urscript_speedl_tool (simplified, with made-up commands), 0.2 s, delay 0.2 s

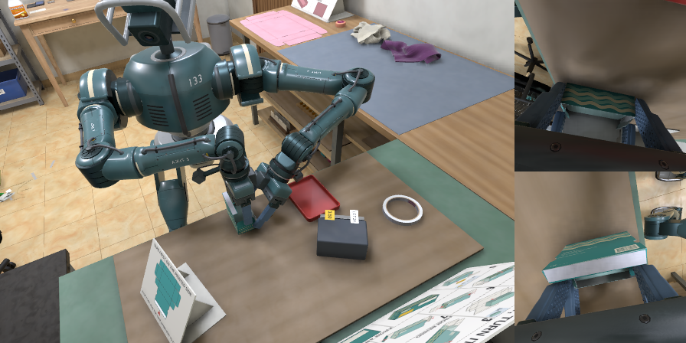R -100 639 583, 0 100 0, -39 0 92, 75. L -78 665 594, -61 75 -27, 40 -1 -92, 85. Base. Camera 693, -6 66 75, 100 9 0

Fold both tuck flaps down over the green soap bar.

right: speedl(in_tool([0.000, 0.000, 0.000, 0.00, 0.00, 0.00]), a=5)
right: rq_move(81)
left: speedl(in_tool([0.000, 0.000, 0.000, 0.00, 0.00, 0.00]), a=5)
left: rq_move(24)
set_base([0.000, 0.000, 0.00])
